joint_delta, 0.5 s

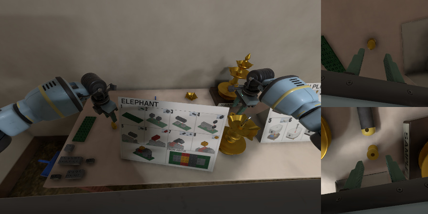R joints 80 47 -59 63 -112 88 -79, 572 -449 83, 1 0 -100, 100 -1 1, 47. L joints 89 38 -79 87 -106 88 11, 536 226 100, 0 0 -100, -60 -80 0, 42. Torso joints 462. Base. Head -3 49. Camera 156 -4 597, 66 -3 -75, -5 -100 0

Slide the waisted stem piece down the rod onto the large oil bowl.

R489495497495496487500500 L499500500499500499500500 B500500500 E499500
